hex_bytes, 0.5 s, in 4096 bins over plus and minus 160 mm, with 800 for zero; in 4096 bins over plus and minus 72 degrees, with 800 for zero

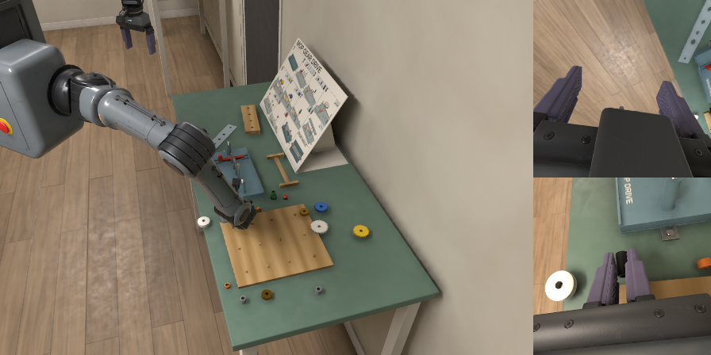R -122 1028 1041, -25 62 74, 95 0 32, 14. L -454 695 1531, 0 100 0, 90 0 -44, 94. Base. Camera 1067, 0 65 76, 100 0 0

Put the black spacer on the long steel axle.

8FC8057FB8863FE745FFF800800800800800800000800800800
